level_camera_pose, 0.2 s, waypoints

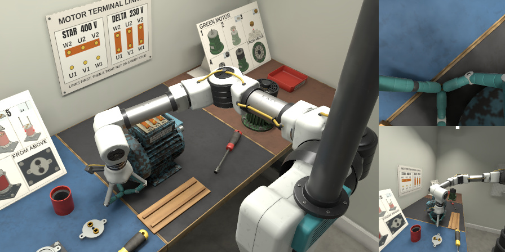R -166 965 770, 2 98 19, 44 -18 88, 4, tips 0 -8 165, 7 4 167, -7 4 167. Base. Camera 947, 3 65 76, 100 -5 0
R458741443502598519544482588004t500500500i500500500m500500500 B500500500

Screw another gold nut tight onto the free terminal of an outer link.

R458738442501598519544483588000t500505498i492495495m508496495
